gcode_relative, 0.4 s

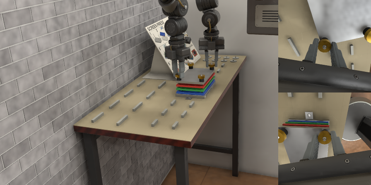R 391 -107 100, 0 0 -100, -90 -43 0, 28. L 459 77 99, -1 0 -100, -96 29 0, 28. Base. Camera -280 1343 569, 57 -75 -35, -81 -58 -9

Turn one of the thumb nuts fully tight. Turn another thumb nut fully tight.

T1 G91 G1 X0.0 Y0.0 Z0.0 A0.0 B0.0 C0.0 S42.4
T2 G91 G1 X-0.6 Y-0.7 Z-1.0 A0.0 B0.0 C0.0 S42.2
